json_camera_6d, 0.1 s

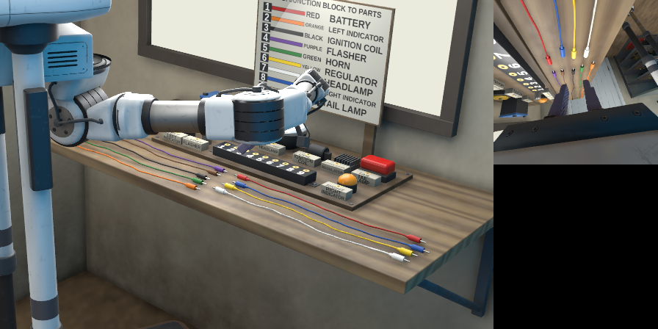R 1 -44 1819, -63 56 53, -45 29 -84, 28. Base. Camera 727, 5 -93 -36
{"arm": {"position": [0.001, -0.044, 1.819], "rotation": [0.631, 0.773, -0.070, -0.450, 0.291, -0.844], "gripper": 0.028}, "base": [0.000, 0.000, 0.000]}

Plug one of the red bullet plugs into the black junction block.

{"arm": {"position": [-0.002, -0.029, 1.870], "rotation": [0.525, 0.846, -0.090, -0.571, 0.272, -0.775], "gripper": 0.028}, "base": [0.000, 0.000, 0.000]}
